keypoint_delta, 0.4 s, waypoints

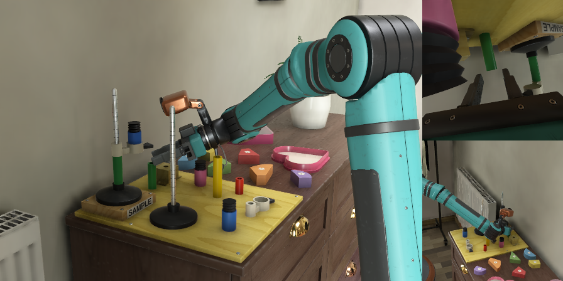R -131 411 1219, -93 37 -8, 9 0 -100, 38. Camera 493, 0 29 96, 100 -1 0

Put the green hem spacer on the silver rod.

R490524498501501500501501500
